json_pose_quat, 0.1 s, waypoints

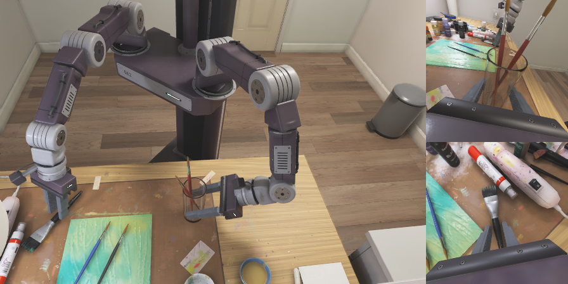R 614 32 26, 28 3 -96, 13 -99 0, 29. L 388 343 64, 44 -75 -50, -86 -50 0, 61. Camera 724 567 796, -58 -31 -75, -55 83 8
{"right": {"position": [0.614, 0.032, 0.026], "rotation": [0.008, -0.987, -0.064, -0.144], "gripper": 0.029}, "left": {"position": [0.388, 0.343, 0.064], "rotation": [0.250, 0.750, -0.431, 0.435], "gripper": 0.061}}

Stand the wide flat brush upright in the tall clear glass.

{"right": {"position": [0.615, 0.032, 0.020], "rotation": [0.013, -0.987, -0.059, -0.148]}, "left": {"gripper": 0.051}}
